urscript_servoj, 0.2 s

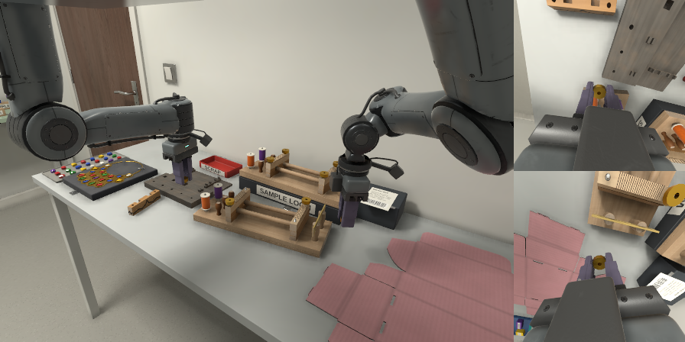R joints 31 24 -49 76 -79 -51 -8, 431 -167 111, 0 0 -100, 82 57 0, 23. L joints -9 0 0 99 54 -89 41, 345 307 111, 0 0 -100, 100 10 0, 23. Torso joints 650. Base. Camera -168 -340 503, 73 53 -42, 59 -81 1
servoj([0.5332, 0.4275, -0.8614, 1.3324, -1.3703, -0.8920, -0.1454]) # right
rq_move(193) # right
servoj([-0.1644, -0.0058, -0.0026, 1.7292, 0.9485, -1.5583, 0.7203]) # left
rq_move(193) # left
set_torso([0.650])
set_base([0.000, 0.000, 0.0000])

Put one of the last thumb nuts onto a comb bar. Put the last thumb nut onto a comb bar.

servoj([0.5795, 0.4182, -0.9785, 1.3564, -1.3565, -0.8562, -0.4640]) # right
rq_move(255) # right
servoj([-0.0802, 0.0066, -0.1337, 1.6475, 1.1155, -1.5618, 0.9647]) # left
rq_move(255) # left
set_base([0.000, 0.000, 0.0003])
